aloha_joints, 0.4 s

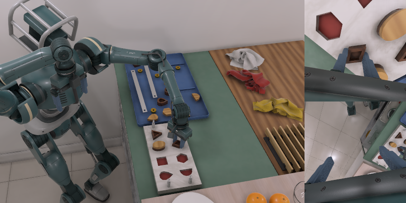R joints 156 32 -111 95 -35 103 -121, 325 -136 443, 0 0 -100, 0 100 0, 110. L joints 92 32 -107 69 -83 76 -62, 571 219 42, 0 0 -100, -99 13 0, 34. Torso joints 384. Base. Camera 1082 -656 1239, -44 58 -68, 79 61 0
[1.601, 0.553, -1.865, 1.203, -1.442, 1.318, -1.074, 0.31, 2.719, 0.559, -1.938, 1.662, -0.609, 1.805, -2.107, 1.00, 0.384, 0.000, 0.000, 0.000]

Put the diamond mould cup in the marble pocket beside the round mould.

[1.601, 0.553, -1.865, 1.204, -1.442, 1.318, -1.074, 0.43, 2.719, 0.559, -1.938, 1.662, -0.609, 1.805, -2.107, 1.00, 0.384, 0.000, 0.000, 0.000]
